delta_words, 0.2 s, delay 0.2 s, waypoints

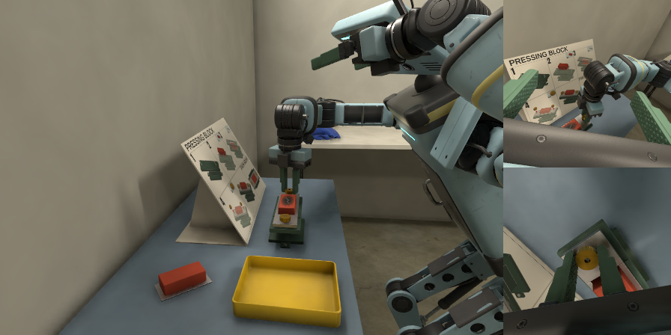R 100 335 855, 0 100 0, 83 0 -55, 24. L 174 -5 650, -53 25 81, 84 3 54, 110. Base. Camera 1229, -1 30 95, 100 3 0

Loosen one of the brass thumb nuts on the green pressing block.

R up 1 away 1 cw 16 open 10 L right 0 B501500500
